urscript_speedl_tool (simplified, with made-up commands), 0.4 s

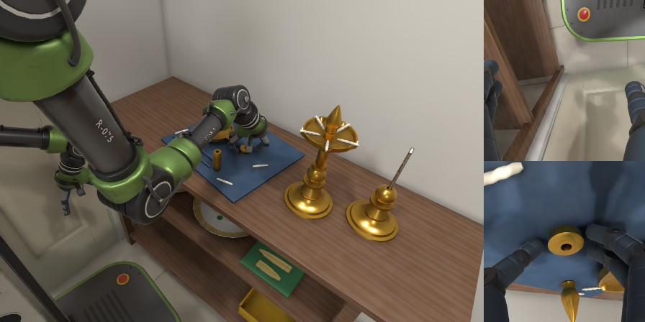R 59 616 753, -6 94 35, -100 -7 0, 45, tips 0 -31 145, 12 30 147, -12 31 146. L -440 788 650, 15 98 9, -82 17 -54, 126, tips 0 75 145, 12 -74 147, -12 -74 147. Base. Camera 1466, 5 67 74, 100 -7 0

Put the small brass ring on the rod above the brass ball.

right: speedl(in_tool([0.000, 0.000, 0.000, 0.00, 0.00, 0.00]), a=5)
right: rq_move(192)
right: set_thumb([0.000, 0.028, -0.001])
right: set_index([0.000, -0.025, -0.001])
right: set_middle([0.000, -0.026, 0.000])
left: speedl(in_tool([0.000, 0.000, 0.000, 0.00, 0.00, 0.00]), a=5)
left: rq_move(0)
left: set_thumb([0.000, 0.000, 0.000])
left: set_index([0.000, 0.000, 0.000])
left: set_middle([0.000, 0.000, 0.000])
set_base([0.000, 0.000, 0.000])
